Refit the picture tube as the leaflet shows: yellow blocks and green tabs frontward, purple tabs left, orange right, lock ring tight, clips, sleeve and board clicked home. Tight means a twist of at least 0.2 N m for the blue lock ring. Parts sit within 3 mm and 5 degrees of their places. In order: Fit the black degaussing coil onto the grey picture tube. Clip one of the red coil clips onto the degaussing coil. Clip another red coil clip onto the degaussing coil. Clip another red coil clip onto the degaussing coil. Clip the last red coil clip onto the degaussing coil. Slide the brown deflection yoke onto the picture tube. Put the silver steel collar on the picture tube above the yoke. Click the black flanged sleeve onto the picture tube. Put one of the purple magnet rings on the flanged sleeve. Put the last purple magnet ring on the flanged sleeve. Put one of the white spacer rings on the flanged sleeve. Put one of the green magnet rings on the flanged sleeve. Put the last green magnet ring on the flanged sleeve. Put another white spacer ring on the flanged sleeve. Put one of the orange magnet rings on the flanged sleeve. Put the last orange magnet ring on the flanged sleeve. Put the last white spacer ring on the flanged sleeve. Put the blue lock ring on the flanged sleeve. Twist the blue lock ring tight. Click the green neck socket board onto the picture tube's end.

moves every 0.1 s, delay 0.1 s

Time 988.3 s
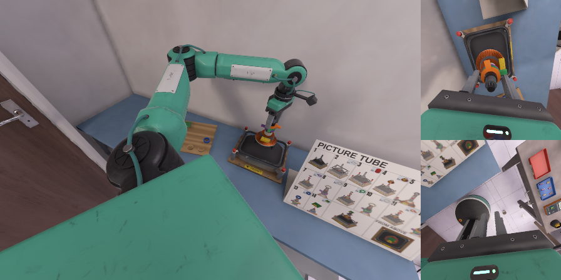C547 R624579216500600500566500425018e620533123 L568602364500600499423500436054e476545381 E559547

L499493500
L499484500
L499470499e502487498
L497459500
L489457502
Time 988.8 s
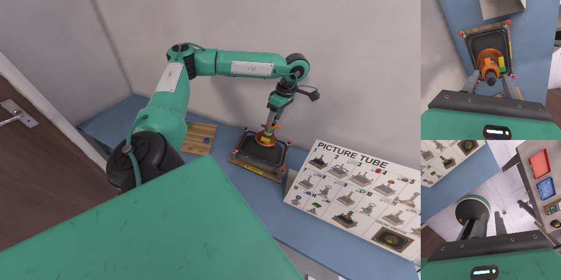C547 R624579216500600500566500425018e620532123 L568596364500600499423499436054e476542380 E559547

L479463506500499500496
L466481510500497500500
L457497514500496500500
L451512516500497501500
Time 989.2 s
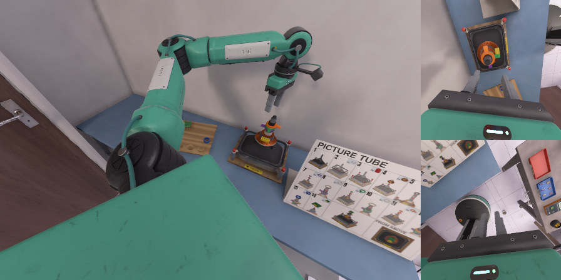C547 R624579216500600500566500425018e619532123 L560582367501600499425500434050e468539380 E559547

L450518516500497501500
L450522516500496500500
L450522516500496500500
L450522516500496500500
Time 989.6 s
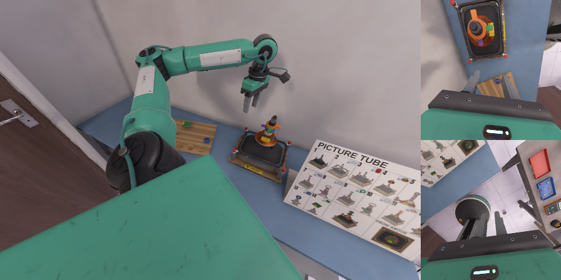C547 R624579216500600500566500425018e620532123 L540588373500600499428500431050e448547378 E559547

L450521516500497501500
L450522516500497501500
L451522515501497500500
L451521515501496500500
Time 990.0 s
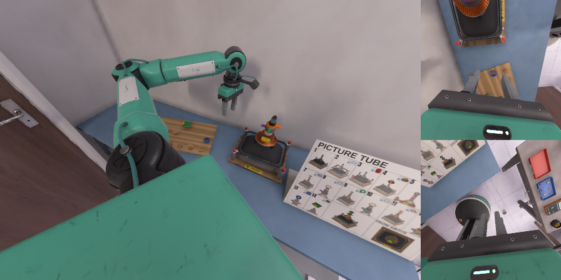C547 R625579216500600500566500425018e620533123 L519598381500600499432499427050e427555371 E559547

L450521516500496500500e461518473
L450521516500496500500
L451521516500497500500
L450522515500497501500
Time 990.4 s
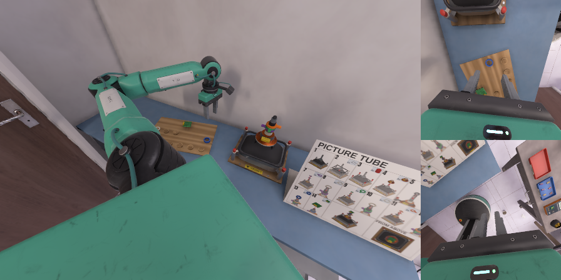C547 R625579216500600500566500425018e620533123 L499607387501600500436500423050e410563359 E559547

L451521515500496501500
L451521515501496500500e474511471
L450522516501496500500e477511472
L450521516500496500500e480509474
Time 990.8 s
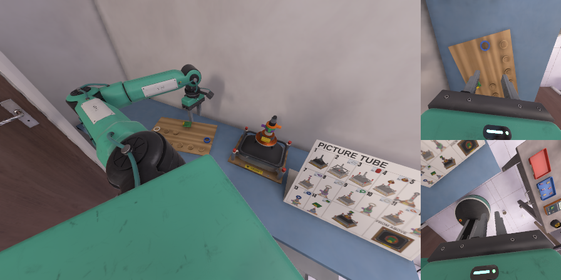C547 R625579216500600500566500425018e620533123 L478617394500600499440500420050e398567347 E559547

L451521516500497500500e483504477
L451521516501497500500e485504478
L451521516501496501500e488504481
L450521515500496501500e490505483
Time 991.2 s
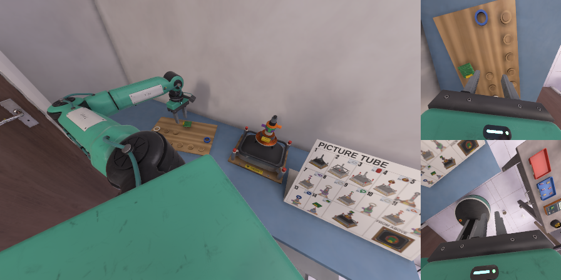C547 R625578216500600500566500425018e620532123 L457626401501600500444500417050e390570336 E559547

L451521515500496500500e493504487
L451521516501497500500e494505488
L450521516501497500500e495504490
L451521515501496500500e497504494
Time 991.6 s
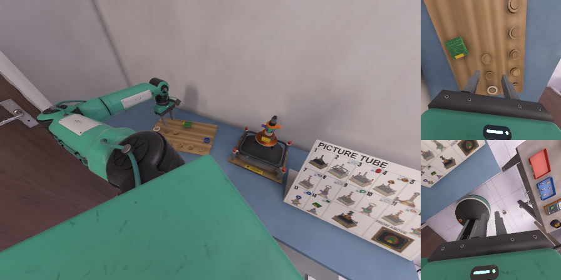C547 R625579216500600500566500425018e620533123 L434637409500600499448500414050e386573329 E559547

L452521515500496500500e499504497
L459521513501497501500e501504500
L467521510501498501500e502505502
L481518505
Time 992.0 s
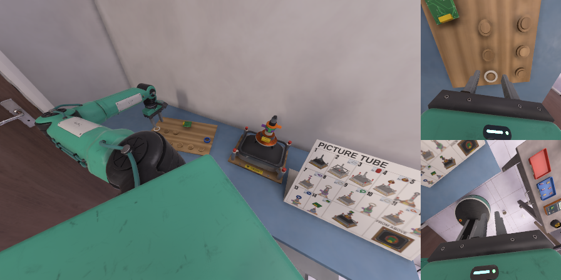C547 R625579216500600500566500425018e621532123 L417645414500600499452500412050e386574328 E559547

L493514502
L499507500
L500502499
hold
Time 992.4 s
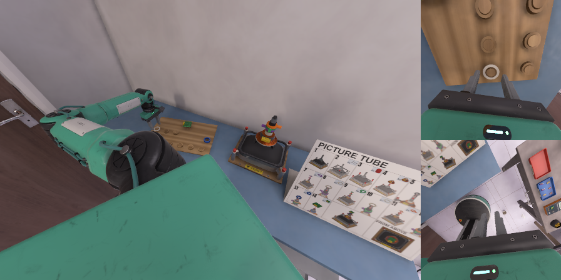C547 R625579216500600500566500425018e620533123 L412652416500600500453500412050e387575329 E559547

hold
hold
hold
L501498499
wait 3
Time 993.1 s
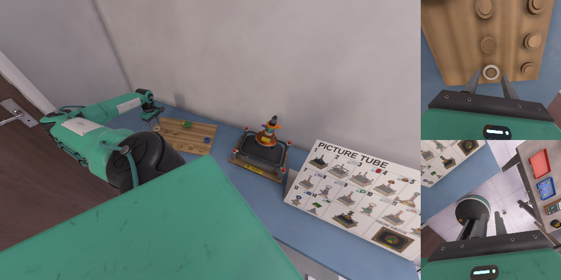C547 R625579216500600500566500425018e620532123 L412651416500600500453500412050e387575329 E559547

L500502498
L501505498
L501507498
L501508499
L500506499
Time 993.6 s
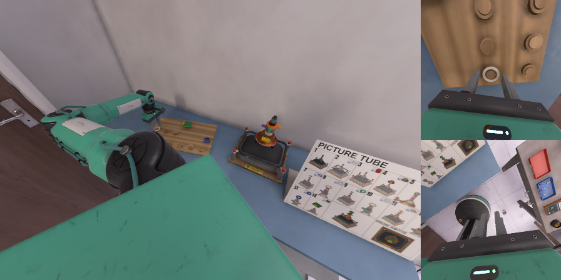C547 R625579216500600500566500425018e620532123 L413654416500600500453500412050e387575330 E559547

L500504499
L499501498500499500500
Le500504498
hold
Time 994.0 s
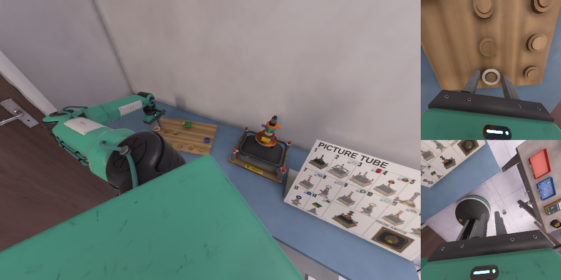C547 R625579216500600500566500425018e620532123 L413656416500600500453500412050e388575330 E559547

hold
hold
L500499499500500500460
L500499499500500500460
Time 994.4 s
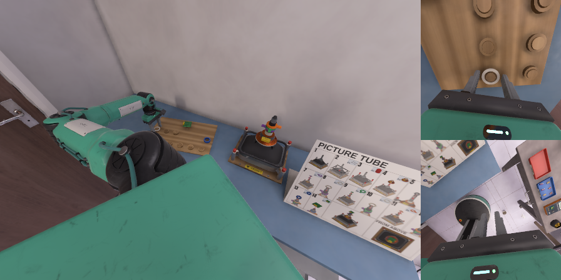C547 R625579216500600500566500425018e620533123 L413656415500600500454500411050e388577330 E559547

L500499499500500500460
L500499499500500500490
L500499499500500500490
L500499499500500500490
hold
L499499499
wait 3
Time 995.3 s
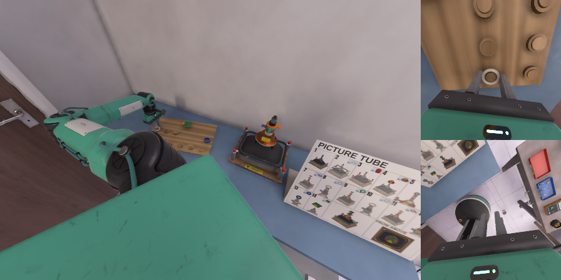C547 R625579216500600500566500425018e620533123 L413656416500600499454499411039e388576330 E559547

L500492499
L502485498
L511479495500498500500
L522475491501495499500e497495497
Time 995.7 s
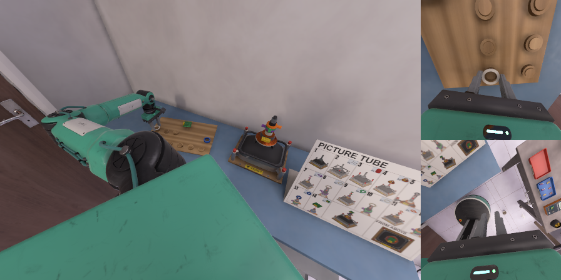C547 R625579216500600500566500425018e621532123 L413652415500600499454499411039e387575329 E559547

L535474487500493500500e498498497
L544476484500491500500e500497501
L549477483500490500500e503498506
L549478483499489499500e504498508
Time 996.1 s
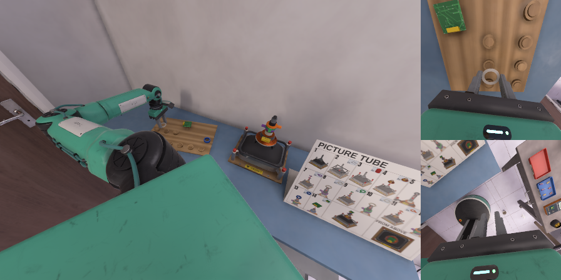C547 R625579216500600500566500425018e620532123 L431641409499600500466500406039e386573329 E559547

L549478482499489499500e506498511
L549477482500490500500e508497514
L548477483500490500500e509496516
L549477482499489500500e511496519
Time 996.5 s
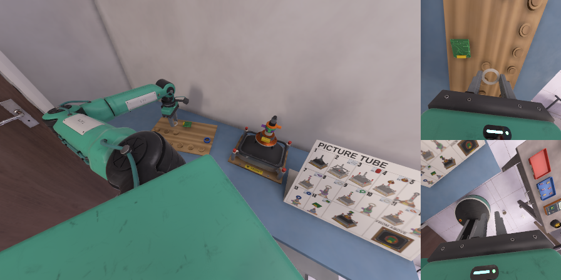C547 R625579216500600500566500425018e620533123 L450633403500600501479500402039e388573332 E559547

L549477482499489499500e515498522
L549477483500490499500e517496524
L549477482500490500500e520493527
L548478482500490500500e522491528
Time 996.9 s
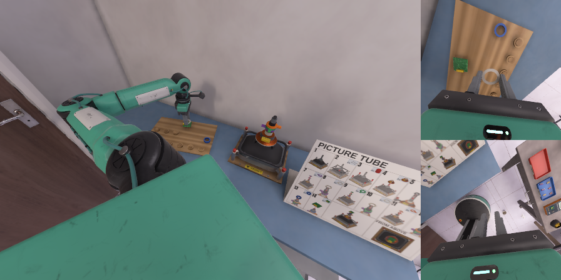C547 R625579216500600500566500425018e620532123 L470624397500600500495500400039e394571341 E559547

L549477482500489499500e525490529
L549477483500489499500e528489530
L548477483499490500500
L548477483499490500500
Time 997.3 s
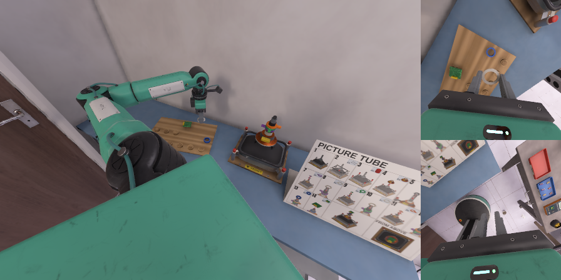C547 R625579216500600500566500425018e620533123 L491615390500600500510500401039e404567353 E559547

L548478482500490500500
L549477482500489500500
L548477482500489499500
L549477482500490499500
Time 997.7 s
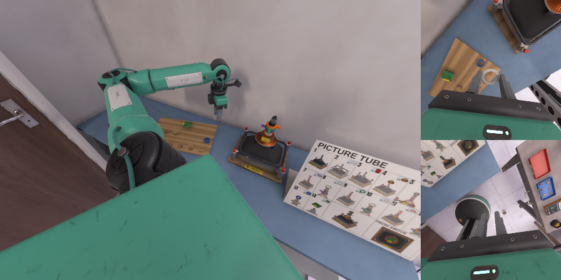C547 R625579216500600500566500425018e620533123 L512606383500600500526500403039e418560366 E559547

L548477482500490500500
L548477483500490500500
L549477483500489499500
L549477482500489499500e550476513
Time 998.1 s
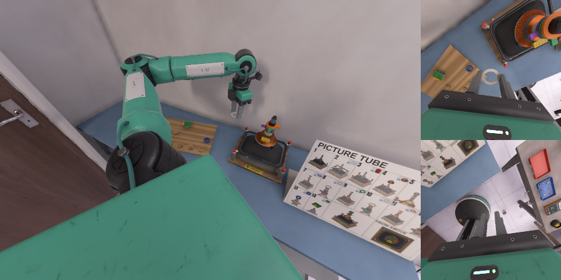C547 R625579216500600500566500425018e620533123 L532597376500600500540500408039e437551375 E559547

L549477482500489500500e552475510
L548477482500490500500e552475506
L546478483500490499500
L544480484500491499500
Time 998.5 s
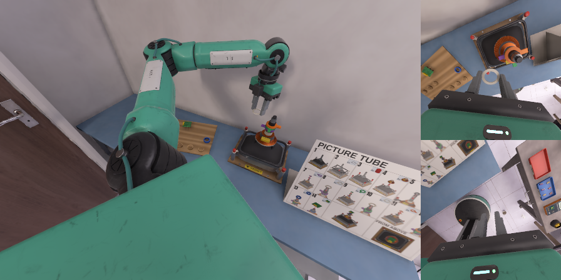C547 R624579216500600500566500425018e620532123 L553587369500600500553500415039e458541379 E559547

L537490487500492499500
L527501490500494500500
L514509495
L505512497
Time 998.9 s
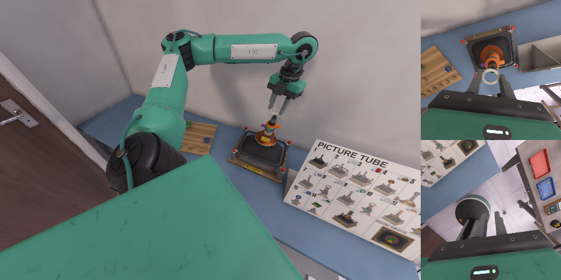C547 R624579216500600500566500425018e619532123 L567585365500600500562500422039e474535379 E559547

L500508499500499499500
hold
hold
hold
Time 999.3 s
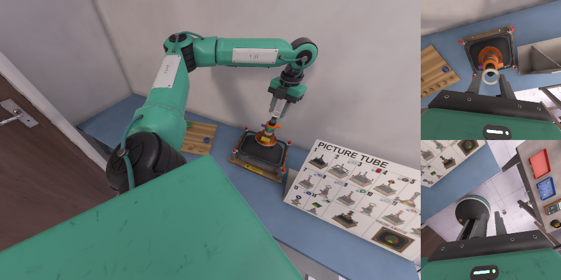C547 R624579216500600500566500425018e620532123 L568588364500600500563500422039e476536379 E559547

hold
hold
L498500499
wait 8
L500503501501500500500
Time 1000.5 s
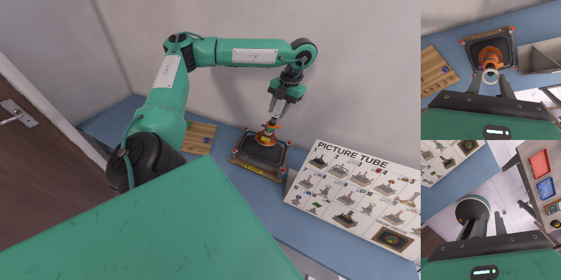C547 R624579216500600500566500425018e620532123 L568588364500600500563500422039e476536380 E559547

L500507501
L500513501501500501500
L499516500
L499516499
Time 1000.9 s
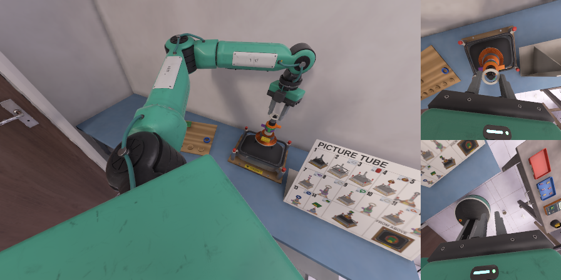C547 R624579216500600500566500425018e620532123 L568592365499600501563501422039e476537380 E559547

L499514499e500503501
L499510500e501499500
L499506500e501500500
hold
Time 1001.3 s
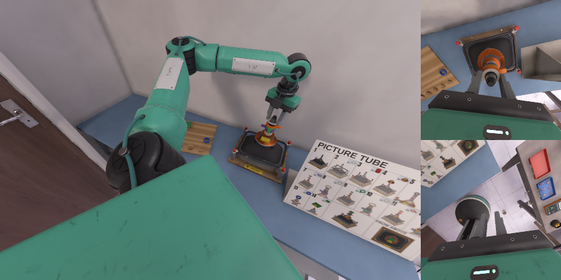C547 R624579216500600500566500425018e620532123 L568598365499600501563501422039e477539380 E559547

hold
hold
L499502499
L499505500
L499506500
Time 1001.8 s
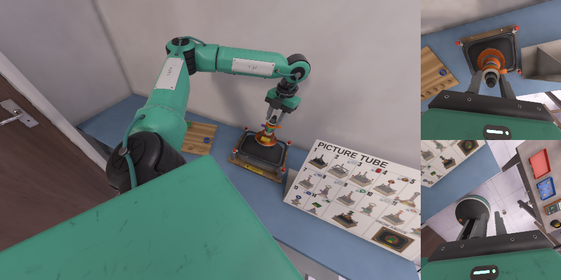C547 R624579216500600500566500425018e620532123 L568599365499600501563501422039e476539380 E559547

L499504500
L499502500
L499500499500500500510
hold
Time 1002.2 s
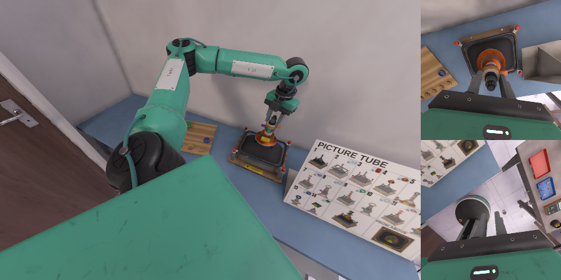C547 R624579216500600500566500425018e620532123 L568601365499600501563501422041e477540380 E559547

hold
hold
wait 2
L499493500
L499485500
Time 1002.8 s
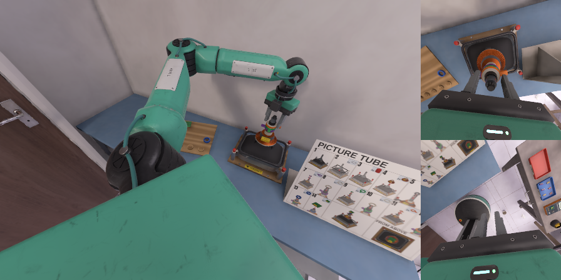C547 R624579216500600500566500425018e620532123 L568601365499600501563501422049e477540380 E559547

L499471499
L497460500
L492460502
L484470504
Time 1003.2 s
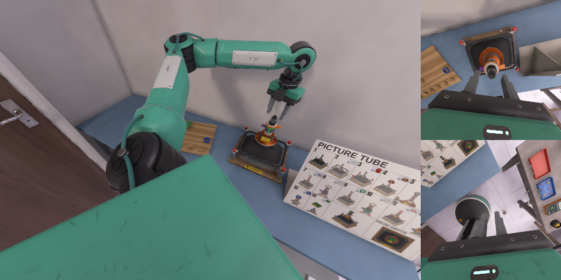C547 R624579216500600500566500425018e619532123 L567588365500600501563501422049e476537380 E559547

L475490508500499500500
L467509512e468508501
L462525514500498500500
L461533515
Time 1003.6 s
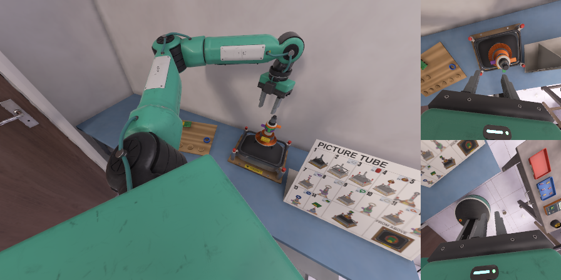C547 R624579216500600500566500425018e620533123 L557586369500600501564501423049e466537380 E559547

L460538514500498500500
L461537514500498500500
L460538514500498500500
L460537514500498500500
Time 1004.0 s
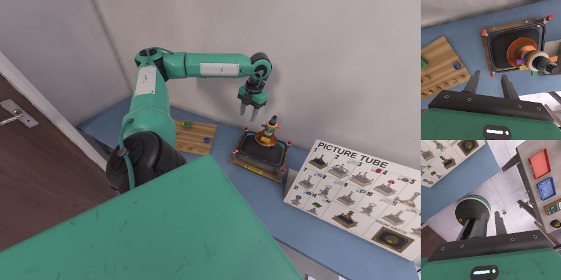C547 R624579216500600500566500425018e620532123 L538604376500600501566501425049e445549377 E559547

L460538514
L461538514500498500500
L461537514
L460537514500498500500
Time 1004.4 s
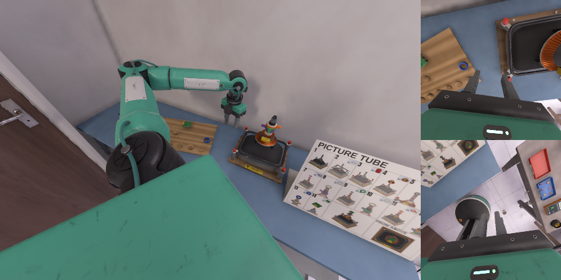C547 R625579216500600500566500425018e620532123 L524618381500600501568501427049e433554374 E559547

L460537514
L461537514500498500500
L461537514500498500500
L462536513500498500500e480507485
